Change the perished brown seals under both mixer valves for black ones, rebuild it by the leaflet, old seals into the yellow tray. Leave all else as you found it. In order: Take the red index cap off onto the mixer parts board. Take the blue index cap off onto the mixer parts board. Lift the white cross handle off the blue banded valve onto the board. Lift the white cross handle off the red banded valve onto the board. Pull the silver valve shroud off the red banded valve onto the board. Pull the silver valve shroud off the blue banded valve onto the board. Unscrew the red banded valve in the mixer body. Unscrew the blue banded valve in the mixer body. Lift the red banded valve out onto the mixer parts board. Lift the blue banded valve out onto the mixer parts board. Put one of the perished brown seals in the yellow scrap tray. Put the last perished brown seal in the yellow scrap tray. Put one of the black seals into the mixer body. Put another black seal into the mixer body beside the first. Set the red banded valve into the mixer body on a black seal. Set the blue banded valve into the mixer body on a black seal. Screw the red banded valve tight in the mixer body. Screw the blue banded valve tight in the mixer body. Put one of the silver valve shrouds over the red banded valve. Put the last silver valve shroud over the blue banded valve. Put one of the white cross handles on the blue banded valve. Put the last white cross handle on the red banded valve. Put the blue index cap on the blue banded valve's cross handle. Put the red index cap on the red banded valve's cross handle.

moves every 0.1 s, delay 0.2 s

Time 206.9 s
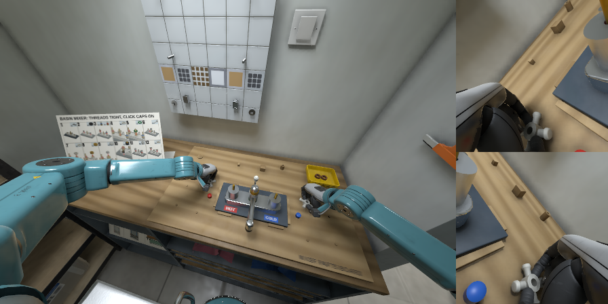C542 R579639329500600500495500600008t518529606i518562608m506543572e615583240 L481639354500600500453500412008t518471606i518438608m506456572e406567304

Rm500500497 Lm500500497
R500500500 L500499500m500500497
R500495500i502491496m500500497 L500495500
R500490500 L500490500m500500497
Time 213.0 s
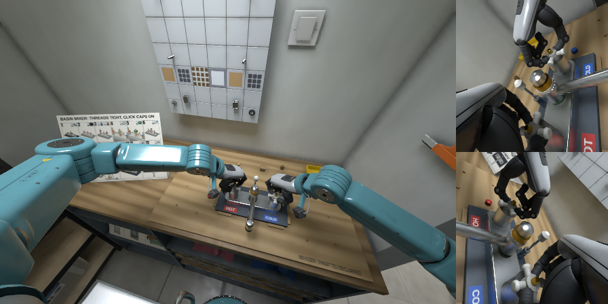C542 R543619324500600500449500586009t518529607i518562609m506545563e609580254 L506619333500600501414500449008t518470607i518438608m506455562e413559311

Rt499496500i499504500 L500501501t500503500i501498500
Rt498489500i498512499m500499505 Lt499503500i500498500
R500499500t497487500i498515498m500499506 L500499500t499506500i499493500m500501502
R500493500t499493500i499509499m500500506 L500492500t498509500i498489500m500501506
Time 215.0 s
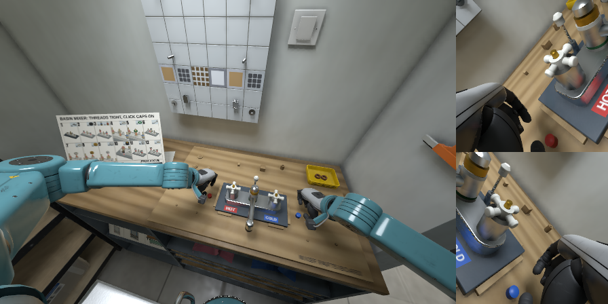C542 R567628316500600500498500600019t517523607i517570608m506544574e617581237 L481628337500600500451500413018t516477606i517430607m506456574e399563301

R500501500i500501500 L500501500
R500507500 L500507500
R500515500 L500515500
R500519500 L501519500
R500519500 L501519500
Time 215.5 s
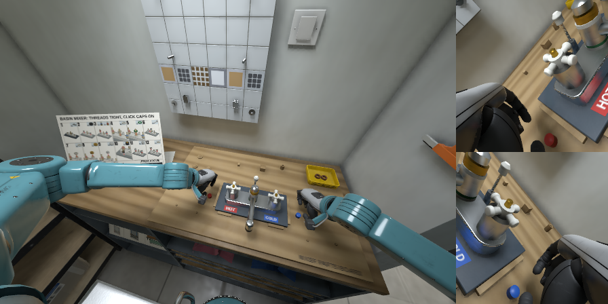C542 R567629316500600500499500600019t517523607i517571607m506544574e617582237 L481629337500600500451500413019t516477606i517429607m506456574e399564301

R500517500 L500517500
R500513500 L499514500e503504500
R500508500 L499508500
L500502500501500500500
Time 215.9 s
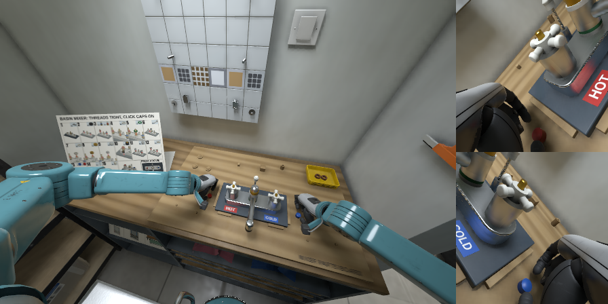C542 R567637316500600500499500600019t517523607i517571607m506544574e615585236 L482637337500600500451500413019t516477606i517429607m506456574e400568300

R500500500
Rt500503500i500497500 Lt501498500i500502500
Rt500505500i500495500 Lt501495500i500504500
Li500504500
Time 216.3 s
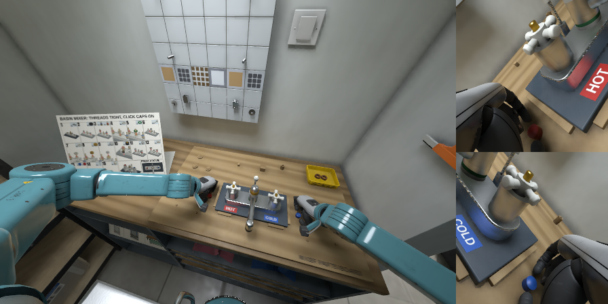C542 R567639316500600500499500600019t517523607i517571607m506544574e615585235 L481639337500600500451500413019t516477606i517429607m506456574e401568301

Ri500495500 Li500504500
Ri501495500 Li500504500
Rt501501500i501495500 Lt500499500i500504500
Rt501502500i501495500 Lt500498500i500504500
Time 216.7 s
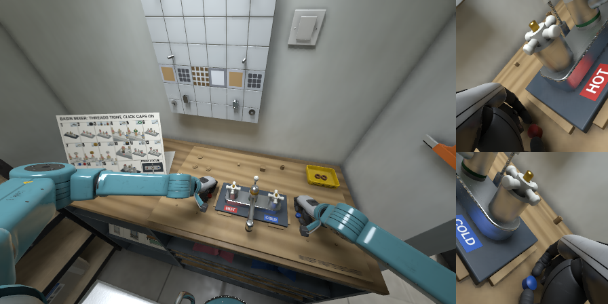C542 R567639316500600500499500600012t517528607i517566608m506544574e615585235 L481639337500600500451500413012t517472606i517433607m506456574e401568301

Rt500503500i500495500 Lt500497500i500505500
Rt500504500i500495500 Lt500497500
Rt500500499i500499499 Lt500497500i500505500
Rt501503498i501497498m500500498 Lt500500499i500501499
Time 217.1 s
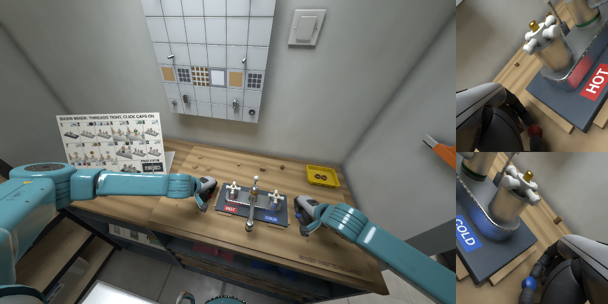C542 R567639316500600500499500600007t518530607i518560608m506544574e615585235 L481639337500600500451500413008t517470606i518438608m506456574e401568301

Rt500506496i501495496m500500497 Lt501498498i501503498m500500498
Ri501494497m500500497 Lt501495497i501505496m500500497
Rt500507498i501492497m500500497 Lt501494497i501506497m500500497
Rt500506498m500500497 Lt500494498i501507497m500500497
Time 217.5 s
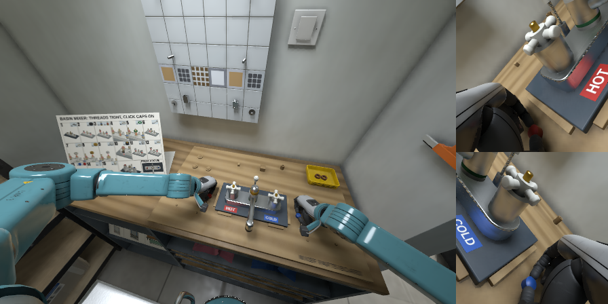C542 R567639316500600500499500600005t518531606i518560608m506544573e615585235 L481639337500600500451500413006t517469606i518440607m506456574e401568301

Rm500500497 Lm500500497
Rm500500497 Lm500500497
Lm500500497
Rm500500497
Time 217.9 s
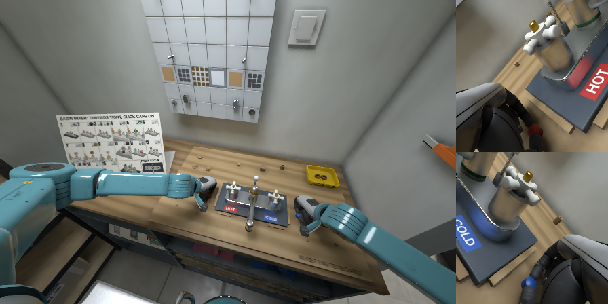C542 R567639316500600500499500600005t518532607i518560608m506544569e615585235 L481639337500600500451500413005t518468606i518440608m506456570e401568301

Lm500500497
Rm500500497
L500501500m500500497
hold
Rm500501498
Lm500499499
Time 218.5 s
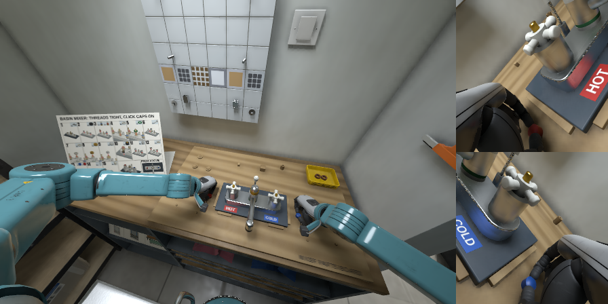C542 R567639316500600500499500600005t518532607i518560608m506544564e615585235 L481639337500600500451500413004t518468606i518439608m506456565e401568301

hold
hold
R500490500 L500494500
R500478500 L500487500
R500471501e507487506 L500481501
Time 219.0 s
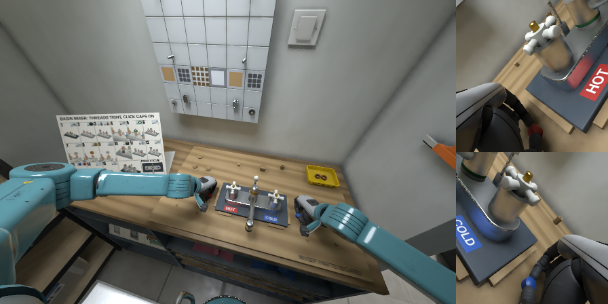C542 R567639316500600500499500600005t518532607i518560608m506545562e615585235 L481639337500600500451500413005t518467606i518439608m506455563e401568301

R498471501500498500500 L500479501
R490471503500494500500 L500479500
R482472505499489500500 L502479499500501500500
R477470508499486500500 L512473498500507500500
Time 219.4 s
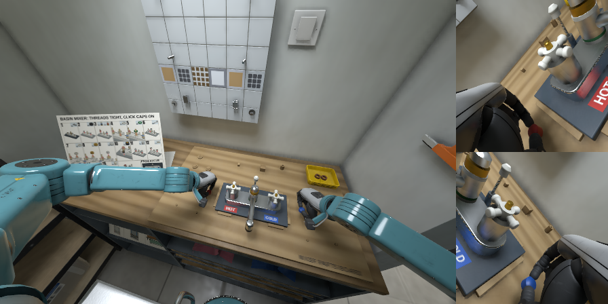C542 R567627316500600500497500600005t518532607i518560608m506545562e617581237 L481631337500600501451500413005t518468606i518440608m506455563e399565301

R476470509500484500500 L523468497499514500500
R476475508500484500500 L530466496499518500500e513482516
R475482508500485500500 L532468495500520500500e516483516
R475489508500485500500 L531477495500520500500e519486515
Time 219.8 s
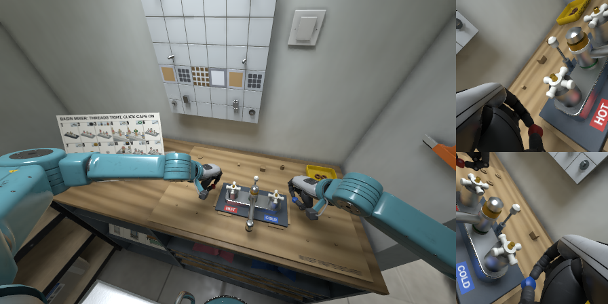C542 R557614320500600500476500597005t518532607i518560608m506545562e616578245 L488619336500600500440500420005t518468606i518440608m506455563e400561304

R476494508500485501500 L531487495500519500500
R480500507500487501500 L528497495500517500500
R484504505500490500500 L522503497500513500500
R491504503500494500500 L512504498500508500500
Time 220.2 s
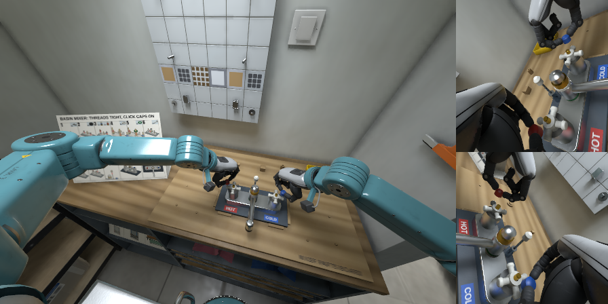C542 R548610323500600500457500590005t518532607i518560608m506545562e612576254 L500611334500600500421500438005t518468606i518440608m506455563e408555310

R497502501
L500500500500500499500
L500500500
hold
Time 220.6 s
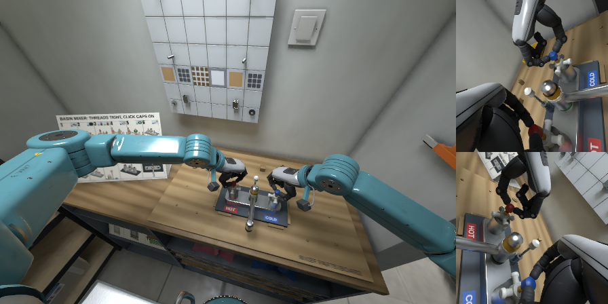C542 R543611324500600500448500586005t518532607i518560608m506545562e610576256 L506611333500600500414500449005t518468606i518440608m506455563e413555312

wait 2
L499501500
R500501500 L499502500
R500503500 L499503500
R501504500 L500503500
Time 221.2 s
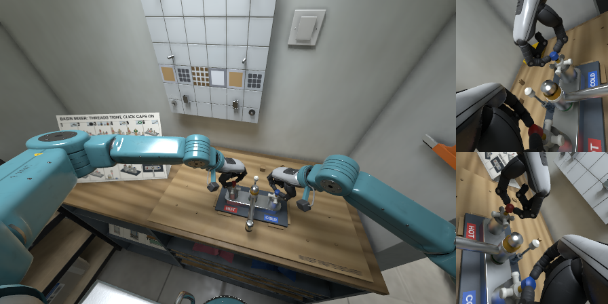C542 R543612324500600500449500586005t518532607i518560608m506545562e610576256 L506612333500600500414501449005t518468606i518440608m506455563e413555312

R500504500 L500503500
R500504500 L500503500
R500503500 L500504500
R500503500 L500504500
